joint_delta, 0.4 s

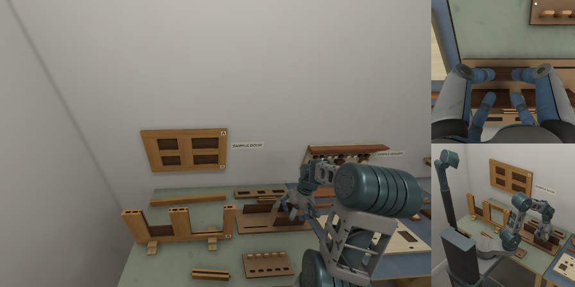R joints 60 -40 9 123 0 48 -65, 438 -249 125, 0 1 -100, 70 71 0, 48, tips 0 -34 157, 34 0 157, 0 34 157, -33 0 158. Torso joints 589. Base. Camera 30 158 785, 85 -5 -52, -5 -100 0

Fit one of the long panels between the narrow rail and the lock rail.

R500499503505504491499501t500500500i500500500m500500500r500500500 B500500500
